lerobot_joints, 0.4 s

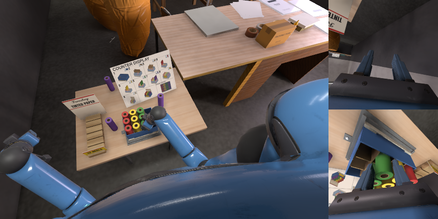R joints -20 -3 108 10 -83 -23, 462 -38 987, 29 28 -91, -69 72 0, 46. L joints 32 -3 133 0 -78 0, 475 458 1189, 68 41 -60, -52 86 0, 47. Torso joints 845. Base. Camera 94 -23 1755, 48 -17 -86, -34 -94 0
{"right_j1.pos": -19.9, "right_j2.pos": -2.7, "right_j3.pos": 107.7, "right_j4.pos": 9.6, "right_j5.pos": -82.8, "right_j6.pos": -23.3, "right_grip.pos": 49, "left_j1.pos": 31.8, "left_j2.pos": -2.7, "left_j3.pos": 133.4, "left_j4.pos": 0.5, "left_j5.pos": -77.8, "left_j6.pos": -0.5, "left_grip.pos": 50, "t1.pos": 844.7, "forward.pos": 0.0, "left.pos": 0.0, "turn_left.pos": 0.0}

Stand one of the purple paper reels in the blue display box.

{"right_j1.pos": -19.9, "right_j2.pos": -1.8, "right_j3.pos": 112.6, "right_j4.pos": 9.5, "right_j5.pos": -88.5, "right_j6.pos": -22.3, "right_grip.pos": 67, "left_j1.pos": 31.8, "left_j2.pos": -2.7, "left_j3.pos": 133.4, "left_j4.pos": 0.5, "left_j5.pos": -77.7, "left_j6.pos": -0.5, "left_grip.pos": 50, "t1.pos": 844.7, "forward.pos": 0.0, "left.pos": 0.1, "turn_left.pos": 0.0}
